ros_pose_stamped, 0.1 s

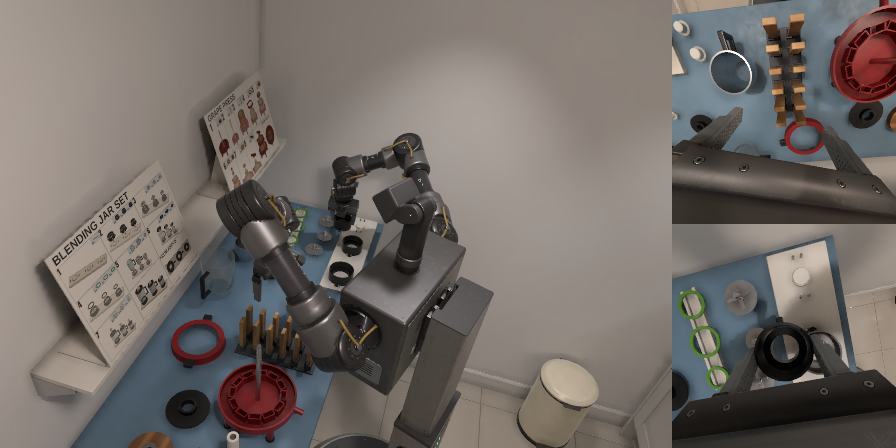R 520 -502 132, 11 -32 -94, -94 -33 0, 71. L 411 81 271, 0 0 -100, 0 100 0, 110. Base. Camera -280 976 1364, 39 -70 -60, -83 -55 10
right_pose: {position: {x: 0.5200, y: -0.5021, z: 0.1322}, orientation: {x: 0.803, y: -0.570, z: 0.142, w: 0.100}}
right_gripper: {position: 0.0710}
left_pose: {position: {x: 0.4107, y: 0.0807, z: 0.2706}, orientation: {x: 0.000, y: -1.000, z: 0.000, w: 0.000}}
left_gripper: {position: 0.1100}
base: {forward: 0.0000, left: 0.0000, turn_left: 0.000}

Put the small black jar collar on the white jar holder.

right_pose: {position: {x: 0.5126, y: -0.5756, z: 0.1229}, orientation: {x: 0.802, y: -0.571, z: 0.144, w: 0.101}}
right_gripper: {position: 0.0615}
left_pose: {position: {x: 0.4108, y: 0.0801, z: 0.2705}, orientation: {x: 0.000, y: -1.000, z: 0.000, w: 0.000}}
base: {forward: 0.0002, left: 0.0000, turn_left: 0.000}
